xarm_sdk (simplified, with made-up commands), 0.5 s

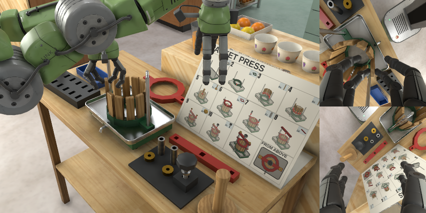R 570 -330 344, 0 1 -100, 64 77 1, 126, tips 18 -74 147, 18 74 147, -18 74 147, -18 -74 147. L 473 -7 183, 0 0 -100, -85 53 0, 53, tips 18 34 147, 18 -34 147, -18 -11 148, -18 11 148. Base. Camera -6 -782 728, 55 60 -58, 74 -67 1
right.set_servo_cartesian([569.7, -330.5, 344.0, 179.7, -0.1, 140.3])
right.set_gripper_position(850)
right.move_thumb(18.4, -73.8, 146.7)
right.move_index(18.4, 73.7, 146.7)
right.move_middle(-18.4, 73.7, 146.7)
right.move_ring(-18.4, -73.7, 146.7)
left.set_servo_cartesian([472.7, -6.8, 183.2, 179.9, 0.2, -122.2])
left.set_gripper_position(355)
left.move_thumb(18.5, 34.3, 146.7)
left.move_index(18.4, -34.3, 146.6)
left.move_middle(-18.4, -11.2, 147.9)
left.move_ring(-18.4, 11.4, 148.0)
base.move(0.0, 0.0, 0.0)

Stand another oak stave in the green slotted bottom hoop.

right.set_servo_cartesian([569.7, -330.5, 344.0, 179.8, -0.1, 140.3])
right.move_middle(-18.4, 73.6, 146.7)
left.set_servo_cartesian([472.6, -6.4, 152.9, 179.9, 0.2, -122.2])
left.set_gripper_position(358)
left.move_index(18.4, -34.9, 146.6)
left.move_middle(-18.4, 6.3, 140.1)
left.move_ring(-18.4, -6.3, 140.2)
base.move(0.1, 0.0, 0.0)
